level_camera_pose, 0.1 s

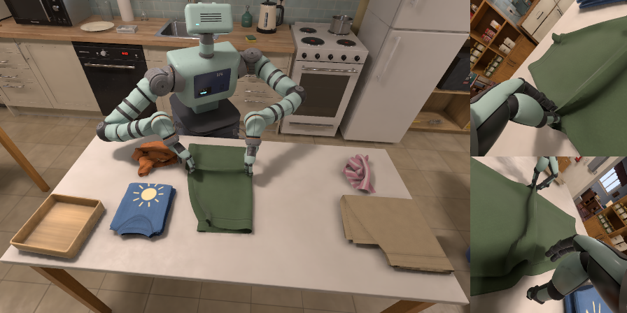R -187 736 699, 0 100 0, 76 0 -65, 58, tips 13 4 104, 18 74 105, 4 75 105. L 71 743 681, 0 100 0, 8 0 100, 0, tips 13 -32 106, 18 -44 106, 3 -45 106. Base. Camera 1610, 2 70 72, 100 -2 0
R453684425500600500576500435058t500500500i500500500m500500500 L518686420500600500508500600000t500500500i500500500m500500500 B500500500

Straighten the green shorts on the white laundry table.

R454684425500600500582501443058t500500501 Lt505462478i497526486m501512493
